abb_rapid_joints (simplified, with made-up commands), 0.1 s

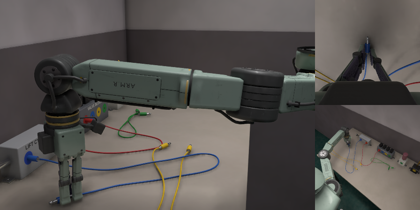R joints -67 99 89 60 83 95 136, 749 393 19, 0 0 -100, 78 -63 0, 12. Torso joints 577. Base. Camera 408 936 380, 26 -93 -28, -96 -27 0
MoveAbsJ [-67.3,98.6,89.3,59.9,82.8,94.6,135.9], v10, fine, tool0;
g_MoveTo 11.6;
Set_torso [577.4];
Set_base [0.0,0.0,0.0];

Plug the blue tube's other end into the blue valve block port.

MoveAbsJ [-67.0,99.5,88.8,59.6,82.3,95.6,136.1], v50, fine, tool0;
g_MoveTo 0.0;
Set_base [0.2,0.0,0.0];
